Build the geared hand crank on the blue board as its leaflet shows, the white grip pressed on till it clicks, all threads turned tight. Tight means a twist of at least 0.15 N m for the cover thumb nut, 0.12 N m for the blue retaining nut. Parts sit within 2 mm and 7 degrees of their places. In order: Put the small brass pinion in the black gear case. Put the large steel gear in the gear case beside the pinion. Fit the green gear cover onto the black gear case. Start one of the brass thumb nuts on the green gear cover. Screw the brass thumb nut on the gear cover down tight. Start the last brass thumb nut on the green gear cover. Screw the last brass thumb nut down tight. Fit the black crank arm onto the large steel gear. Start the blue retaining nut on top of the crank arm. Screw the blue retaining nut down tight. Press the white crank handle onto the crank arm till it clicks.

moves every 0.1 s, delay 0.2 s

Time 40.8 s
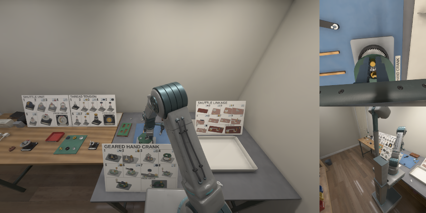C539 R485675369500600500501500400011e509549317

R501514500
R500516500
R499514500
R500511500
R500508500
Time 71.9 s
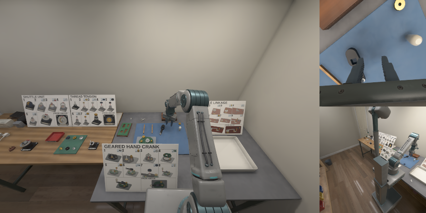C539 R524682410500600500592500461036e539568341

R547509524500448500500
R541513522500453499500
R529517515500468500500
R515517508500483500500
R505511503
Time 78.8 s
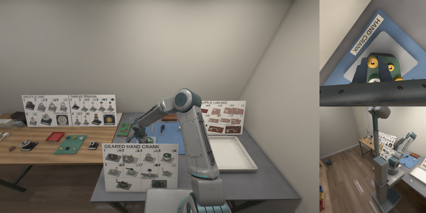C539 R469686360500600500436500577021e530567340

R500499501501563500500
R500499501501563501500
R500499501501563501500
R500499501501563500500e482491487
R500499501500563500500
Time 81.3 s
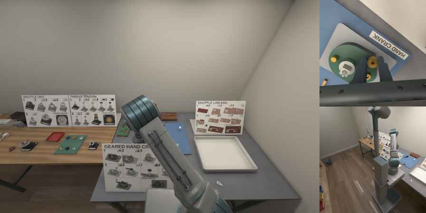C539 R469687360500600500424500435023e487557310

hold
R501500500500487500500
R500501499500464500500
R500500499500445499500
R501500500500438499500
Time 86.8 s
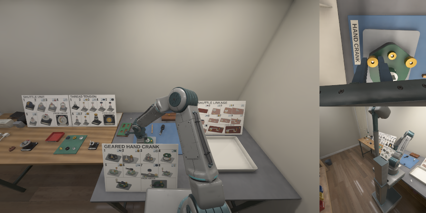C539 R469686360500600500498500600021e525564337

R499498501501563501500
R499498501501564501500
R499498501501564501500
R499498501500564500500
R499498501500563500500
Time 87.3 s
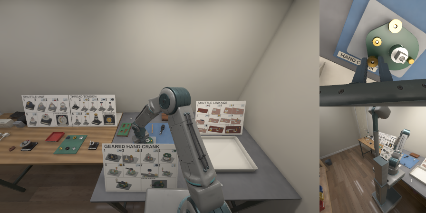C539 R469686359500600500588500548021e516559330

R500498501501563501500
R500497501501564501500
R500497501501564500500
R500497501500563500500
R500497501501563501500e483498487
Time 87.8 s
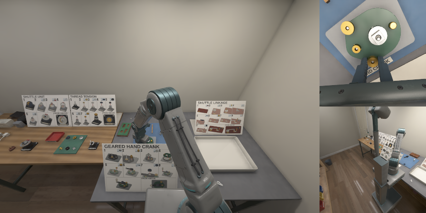C539 R469686359500600500576500435021e503556321

R500497501501563501500
R500497501501564501500
R500497501500564500500
R500497501500564500500
R500497501500563500500
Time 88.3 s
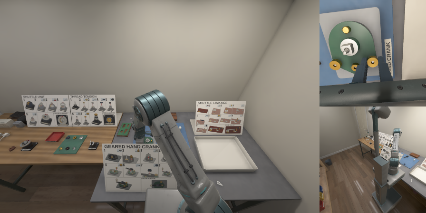C539 R469687359500600500477500403021e494556314

R500497501501550500500
R500497501501527500500
hold
hold
R500497501501499500510
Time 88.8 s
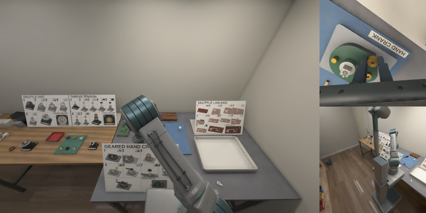C539 R469687360500600500421500439021e487558309

R500497501501499500508
R501499499500495500500
R501501499499476500500
R501501499500454500500
R501500500500440500500
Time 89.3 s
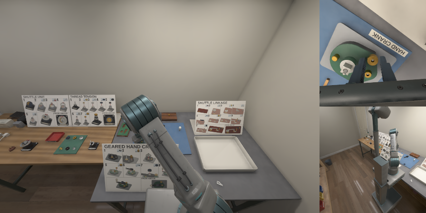C539 R469686360500600500424500435029e487557309

R500500500500437499500
R500500500500437499500
R500500499500437499500
R501500500500437500500
R501500500500437500500
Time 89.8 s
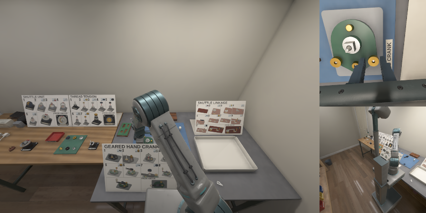C539 R469686360500600500526500403029e497556316

R501501500500437499500
R500500500500437499500e522503516
R500500500499437499500
R501500500499438500500
R501500500500438500500
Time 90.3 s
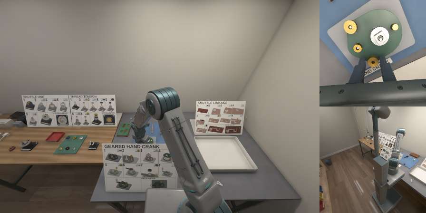C539 R469686360500600500595500468029e505556322

R500500499500437500500
R500500500500437499500
R500501500500437499500
R500501500500438499500
R500500499500438499500
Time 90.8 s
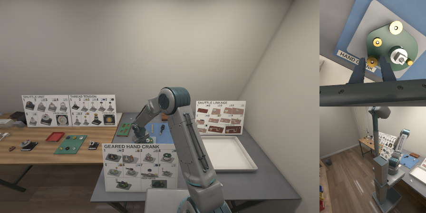C539 R469686360500600500565500576029e517559330

R500500500500437500500e523512516
R501500500500437500500
R501501500499437499500
R500501500500437499500
R499501500500437500500
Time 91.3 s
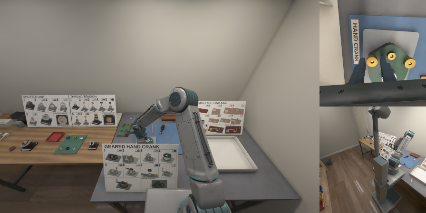C539 R469686360500600500463500593029e527565338

R501500500500437500500
R501500500500437499500e519517512
R500500500500437499500
R500501499499437499500
R500500499499437500500
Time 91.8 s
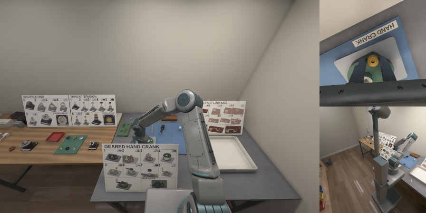C539 R469686360500600500402500522029e534570342

R500500500500437500500
R500500500500441500500e513516508
R500500500500461500500
hold
hold
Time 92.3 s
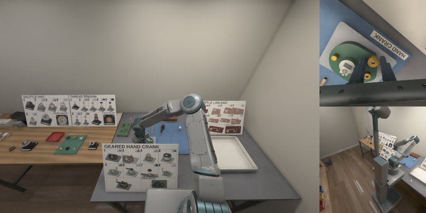C539 R469686360500600500432500426029e541578347

R500500499500500500500
hold
R500500500500500500471
hold
hold
hold
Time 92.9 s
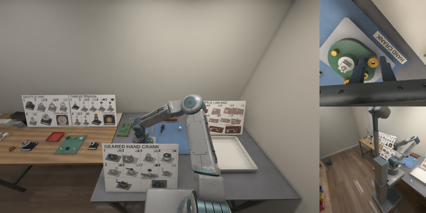C539 R469686360500600500437500422024e542580348

R501500501500513500500
R501500501500535500500
R501500501500554500500
R501500501500561500500e488485492
R501500501501562500500
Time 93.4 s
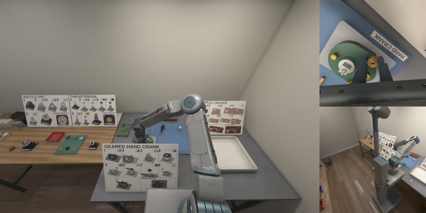C539 R469686360500600500423500436021e541578347

R501500501501562500500
R501500501501562500500
R501500501500562500500e485486490
R501500501500562500500
R501499501501562500500
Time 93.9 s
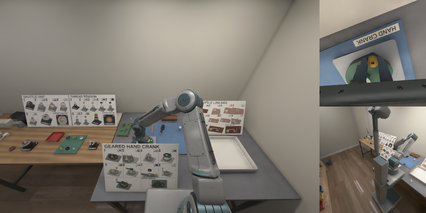C539 R469686360500600500410500545021e532569341

R501499501501562500500
R501499501501562500500
R501499501501562501500e483488488
R501499501501561500500
R501499501500561500500
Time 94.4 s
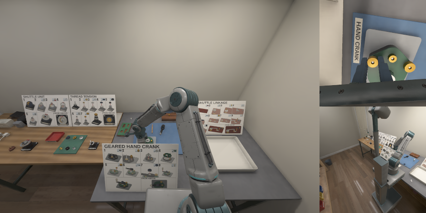C539 R469686360500600500485500599021e525564336

R501499501500562500500
R501498501501562500500
R501498501501562500500
R501498501501561500500
R501498501501561500500
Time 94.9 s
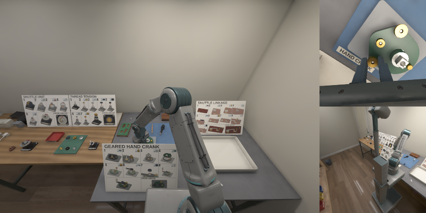C539 R469687360500600499579500562021e516559330

R501498502500562501500
R501498502500562501500
R501498502501562500500
R501498502501561500500e482497486
R501498501501561500500
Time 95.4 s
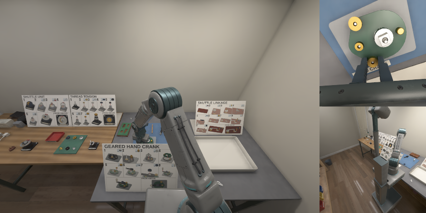C539 R469687360500600499588500452021e504556322

R501497501501561500500
R501497501501562500500
R501497502501562500500
R501497502501562501500
R501497502501561501500e483501486
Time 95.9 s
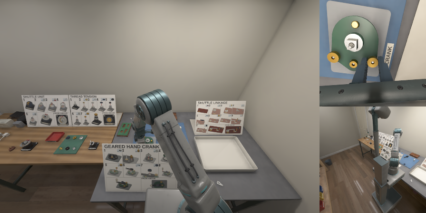C539 R469687360500600499502499400021e495556315

R501497502501549500500
R500498502500527500500
hold
hold
R501498502501507500500
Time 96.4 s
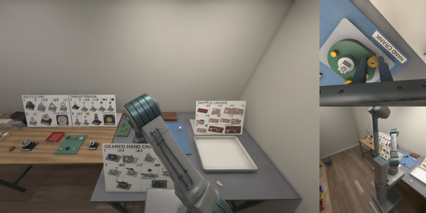C539 R469687360500600499433500426021e489557311

R501498502501512500500
R501498502501510500500
hold
hold
R501499501500500500520
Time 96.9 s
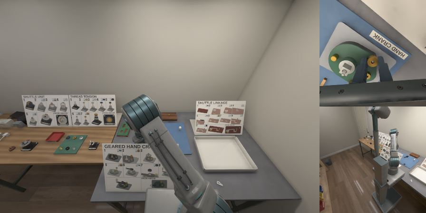C539 R469687360500600500424499435021e488557310

hold
hold
hold
R500498499
R500488500
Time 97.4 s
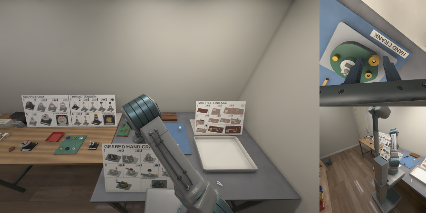C539 R469686360499600500424499435041e488557310

R502475501500498500500
R507464508501489499500
R516462518500477499500
R526474532500461499500
R534490542500449500500
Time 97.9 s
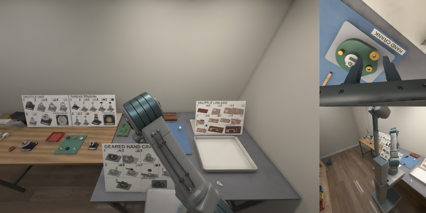C539 R470678361500600500428500431041e491553307

R538503547500443500500
R538508547500442499500e538514541
R538511546500442499500
R537513546500442500500
R537515545500443500500
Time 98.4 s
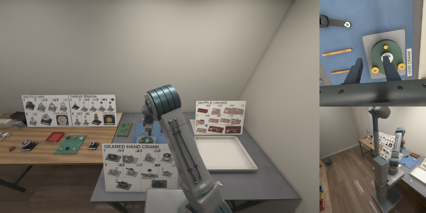C539 R487673383500600500513500401041e511555324

R536518544500444499500
R534522541500448499500
R529525536500454500500
R519526524500470500500
R509523512500485500500
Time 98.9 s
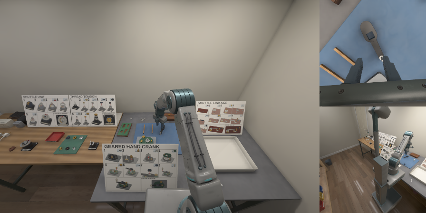C539 R505682405500600500588500452041e528570341

R502514503501495500500
hold
hold
hold
hold
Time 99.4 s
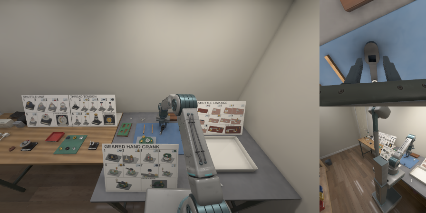C539 R508690410500600500596500471041e530575344

hold
R500500499500500500507
hold
hold
hold
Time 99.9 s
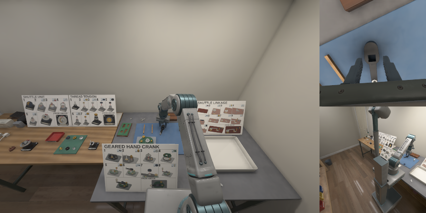C539 R508690409500600500596500471048e530575344

R500501500
R499506501
R499512501
R499514501
R500512500
hold
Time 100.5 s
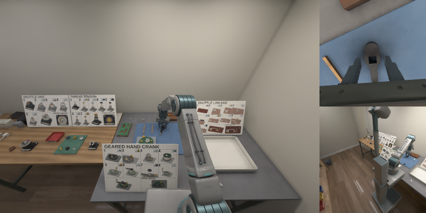C539 R508694410500600500596500471048e529578346

hold
hold
R500500500
hold
R500500501
R500500501
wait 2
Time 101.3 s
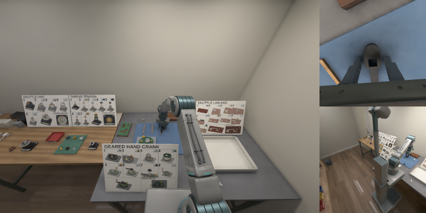C539 R508695410500600500596500471048e529579346

hold
R500500500500500500460
R500500500500500500460
R500500500500500500460
R500500500500500500490
R500494500500500500490
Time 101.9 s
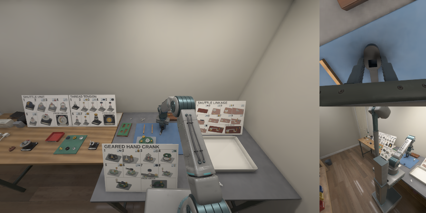C539 R508696410500600500596500471033e529579346

R500484499500499500490
R497470496500494500500
R493458490500487500500
R486456482499475500500
R479461472499463499500
R474472465499453499500
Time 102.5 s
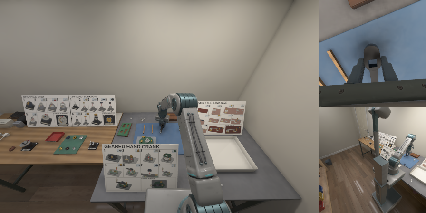C539 R506683407500600501598500483033e530568340

R470481462500447500500
R470489460500445500500e507483487
R470494460500445500500
R470496460499445499500
R469498460499445499500
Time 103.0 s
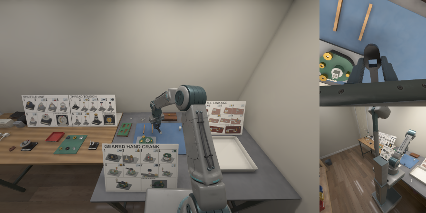C539 R493672389500600501578500563033e532557332

R471501463499448499500
R476506468500455500500
R483509478500468500500
R490511488500483500500
R496511495499494500500
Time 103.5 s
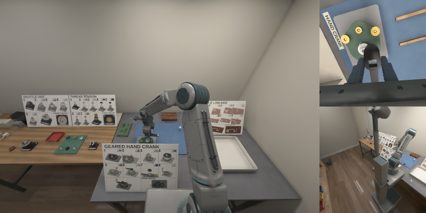C539 R480672373501600500509500600033e531555331

R500510499
R501507500
hold
hold
R500499500
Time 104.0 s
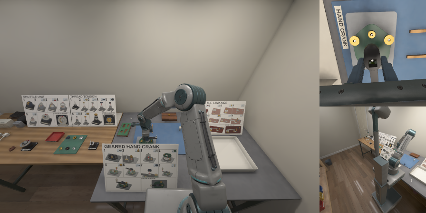C539 R478678370500600500493500600033e530558333

hold
R500500500
R500501500
R500504499
R500507499
R500509499
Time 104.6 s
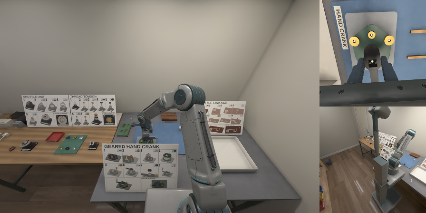C539 R478678370500600500493500600033e530558333

R500510500
R500509500
R500506500
hold
hold
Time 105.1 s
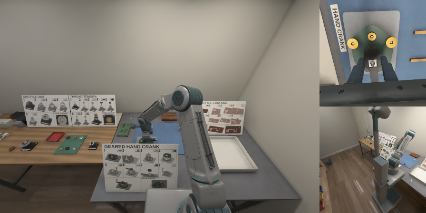C539 R478683369500600500494500600033e528561335

R500501500500500500510
R500501500500500500509
hold
hold
R500494500
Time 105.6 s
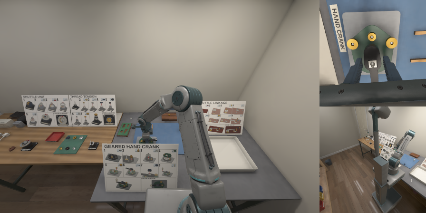C539 R477683369500600500494500600042e528561335

R500484500
R507475498500498500500
R519470494500496500500
R533477490500493500500
R544489486500491500500e533482484
R550501485500489500500
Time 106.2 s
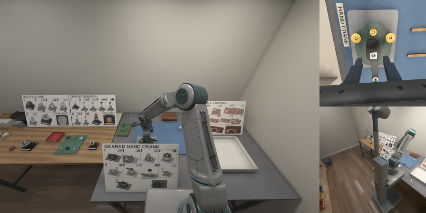C539 R482673368500600500490500599042e535553329

R552507485500489500500
R552509484500489500500
R552511484500489499500
R551513485500489499500
R550515485499489500500
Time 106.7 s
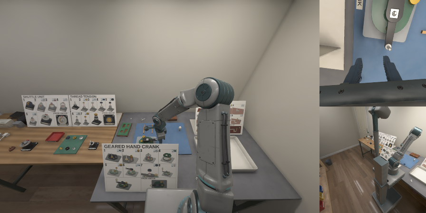C539 R504674362500600500474499596042e548548324

R547519486499490500500
R541525487500491500500
R528527491500494500500
R515524495500497499500
R505516499500499499500
